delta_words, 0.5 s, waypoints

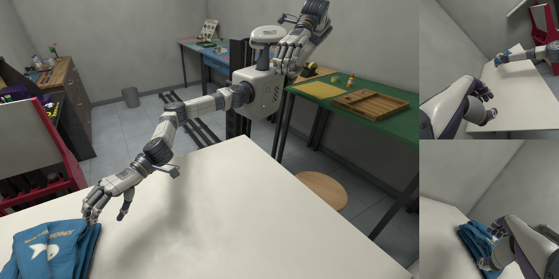R -288 458 303, -40 75 -53, -45 -66 -60, 61, tips 15 7 125, 21 83 125, 4 84 125, -12 84 121, -27 85 109. L 234 219 696, -17 97 -19, 68 25 69, 22, tips 15 -28 124, 21 -66 125, 4 -65 125, -13 -67 121, -28 -68 109. Base. Camera 1362, -3 58 81, 100 5 0

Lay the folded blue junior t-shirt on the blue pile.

R left 26 down 16 near 22 tipnear 7 tipleft 6 close 13t500509500i500493500m500493500r500493500l500495500 L right 0 open 1t500501500i500499500m500500500r500500500l500501500 B500500500
